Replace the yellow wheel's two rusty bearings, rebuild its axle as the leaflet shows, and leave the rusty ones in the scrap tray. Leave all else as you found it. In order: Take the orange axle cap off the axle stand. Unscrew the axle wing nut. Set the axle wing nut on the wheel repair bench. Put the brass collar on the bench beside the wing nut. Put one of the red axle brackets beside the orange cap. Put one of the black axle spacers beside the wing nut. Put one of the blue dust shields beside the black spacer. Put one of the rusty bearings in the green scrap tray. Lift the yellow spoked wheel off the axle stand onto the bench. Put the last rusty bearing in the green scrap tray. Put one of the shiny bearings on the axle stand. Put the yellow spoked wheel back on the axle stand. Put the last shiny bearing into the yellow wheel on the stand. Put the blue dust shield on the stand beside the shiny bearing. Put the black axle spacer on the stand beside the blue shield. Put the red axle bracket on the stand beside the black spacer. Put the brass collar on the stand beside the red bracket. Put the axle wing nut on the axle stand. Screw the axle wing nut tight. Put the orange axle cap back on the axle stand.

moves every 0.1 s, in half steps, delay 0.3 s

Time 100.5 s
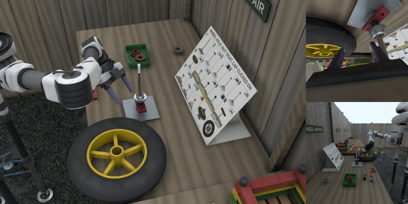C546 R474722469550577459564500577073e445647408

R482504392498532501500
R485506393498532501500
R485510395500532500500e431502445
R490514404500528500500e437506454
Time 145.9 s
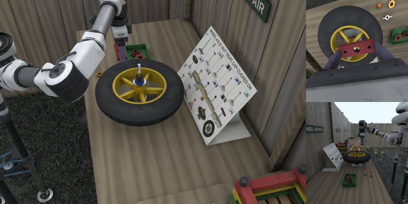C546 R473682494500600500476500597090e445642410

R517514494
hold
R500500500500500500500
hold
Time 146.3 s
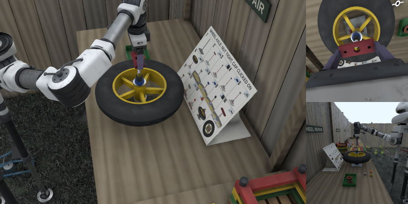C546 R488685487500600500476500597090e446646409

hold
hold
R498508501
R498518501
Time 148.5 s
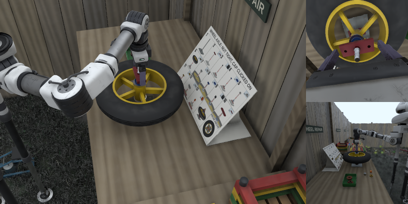C546 R488701487500600500476500597110e447654407

R465472540
R445506564
R432526579500500500460
R426538584500500500460
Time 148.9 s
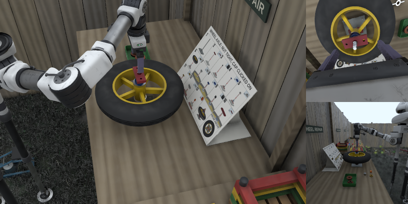C546 R486687490500600500476500597110e446647410

R426542584500500500460
R428546583
R430550582
R431556580
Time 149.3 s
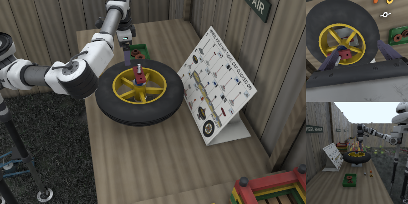C546 R470694508501600499476501597110e452646420

R432560577501500502460
R435564575503500501463
R438568572
R441576568
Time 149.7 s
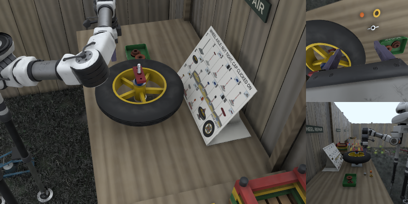C546 R455705525500600499477501597077e458648435

R445584562500500500500
R455592551
R465592540
R479576522
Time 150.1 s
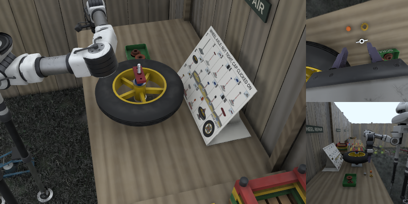C546 R443721539500600500477500597055e463654451

R492552510
R499526503
hold
hold
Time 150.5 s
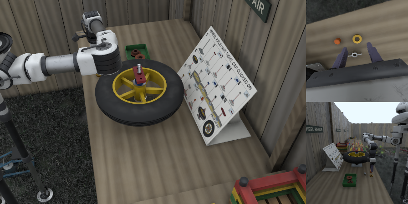C546 R438736544500600500477500597055e464660459

hold
R499514498
R499530498
R499548498
R500558500
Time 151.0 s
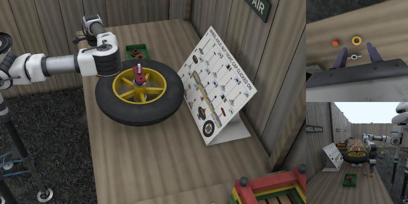C546 R438738545500600500477500597055e464662460

R500552500
R500536500
R500518500
hold
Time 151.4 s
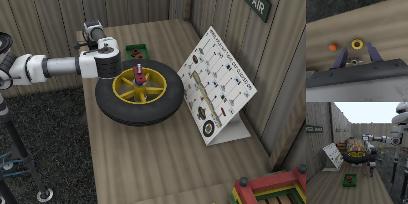C546 R438747544500600500477500597055e465667461

R500500500
R500500500500500500460
R500500500500500500460
R500500500500500500460
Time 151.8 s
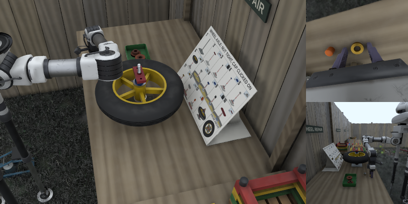C546 R438752544500600500477500597055e465669461

hold
R500500500500500500461
hold
hold
hold
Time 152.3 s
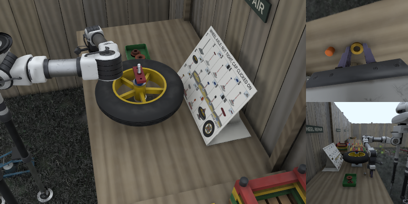C546 R438752544500600500477500597033e465669461

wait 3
R500482500
R502462499
R509436491
R518414481
R528406465
R539408454
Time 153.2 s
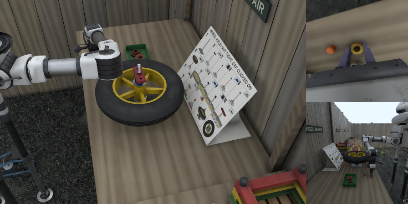C546 R438747544500600500477500597033e465665460

R546414446
R550418445
R553420441
R554422440
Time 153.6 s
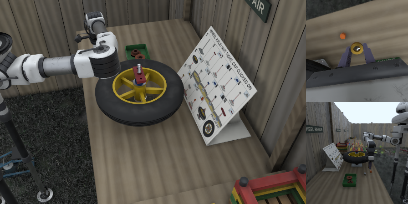C546 R443730538500600500477500597033e463657451

R555426438
R556428435
R558430434500500500500
R558432434
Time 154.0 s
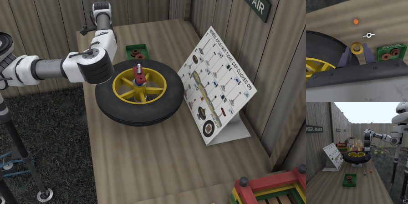C546 R454713526500600500477500597033e459649435

R560436434
R561438431
R562442428
R564448427
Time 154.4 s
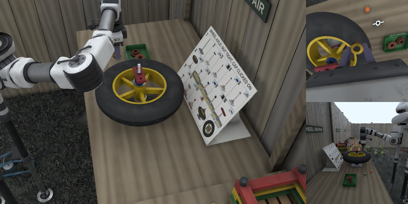C546 R468696510500600500476500597033e451644420

R564462427
R560480434
R541504455
R522520477
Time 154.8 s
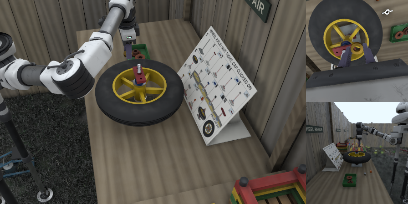C546 R479686497500600500476500597033e447643414

R507518492
hold
hold
hold
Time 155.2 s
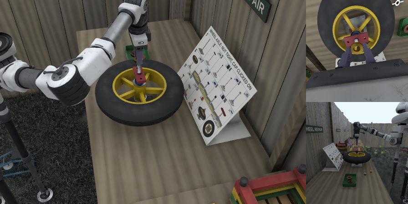C546 R488686487500600500476500597033e445645409

R498510501
R498518501
R500526500
R500532500
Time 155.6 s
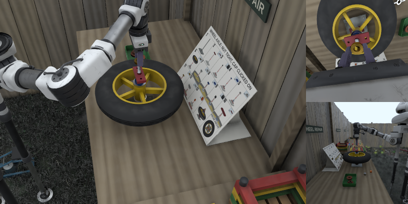C546 R488686487500600500477500597033e445645409

R500542500
R500548500
R500542500
R500528500500500500521
